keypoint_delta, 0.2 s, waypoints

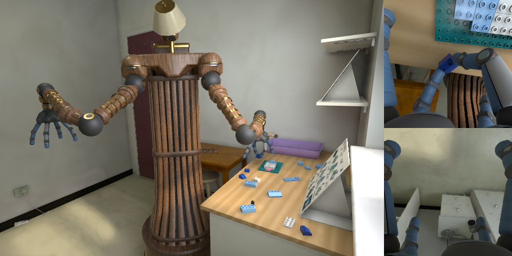R -801 279 1189, 0 100 0, 26 0 -97, 195, tips 0 -110 179, 109 0 179, 0 109 179, -109 0 179. L 469 509 1483, 0 100 0, 35 0 -94, 25, tips 0 23 178, 116 0 177, 0 -22 179, -128 0 172. Base. Camera 566, -1 20 98, 100 4 0

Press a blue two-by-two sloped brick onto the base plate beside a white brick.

R500500500500500500500500500 L501493466484500511512500488t500477486i499500500m500533478r499500499 B500500500
